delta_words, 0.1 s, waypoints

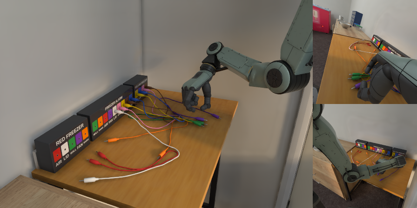R 160 456 927, 3 95 -31, -86 -13 -49, 14, tips 22 33 129, 23 80 131, 8 53 89, -13 48 80. Camera 494, 0 41 91, 100 0 0

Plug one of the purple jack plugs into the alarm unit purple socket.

R down 2 ccw 1 close 1t500501500i500499500m500500500r500501500
